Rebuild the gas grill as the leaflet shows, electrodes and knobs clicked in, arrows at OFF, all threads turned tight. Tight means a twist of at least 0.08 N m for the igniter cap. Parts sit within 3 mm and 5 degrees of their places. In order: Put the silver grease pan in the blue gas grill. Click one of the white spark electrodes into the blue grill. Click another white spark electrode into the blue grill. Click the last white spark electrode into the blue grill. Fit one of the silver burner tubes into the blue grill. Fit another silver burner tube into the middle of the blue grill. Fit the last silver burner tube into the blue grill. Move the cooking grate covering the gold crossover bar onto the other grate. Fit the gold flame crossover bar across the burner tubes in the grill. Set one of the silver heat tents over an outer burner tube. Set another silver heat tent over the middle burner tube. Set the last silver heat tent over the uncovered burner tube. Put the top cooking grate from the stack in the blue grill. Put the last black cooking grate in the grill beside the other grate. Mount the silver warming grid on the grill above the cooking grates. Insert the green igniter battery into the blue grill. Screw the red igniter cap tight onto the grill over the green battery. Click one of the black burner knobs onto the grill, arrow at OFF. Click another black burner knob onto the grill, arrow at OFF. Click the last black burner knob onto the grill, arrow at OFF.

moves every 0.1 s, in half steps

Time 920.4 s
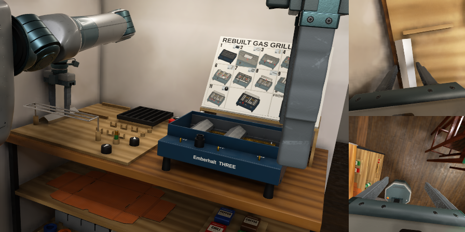C516 R532524338500600500471500404128e460471295 L384605608500600500591500458066e449507563

L497522497
L496508499500500500500
hold
L499498499500500500460
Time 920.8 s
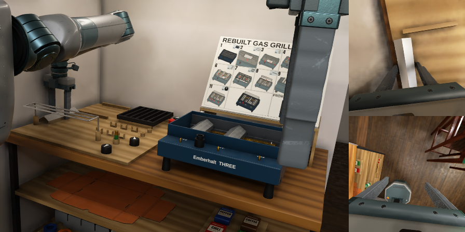C516 R532524338500600500471500404128e460471294 L384608608500600500591500458066e448508563

L499496499500500500460
L499496499500500500460
L497498500500500500490
L497498500500500500490
L497498500500500500490
hold
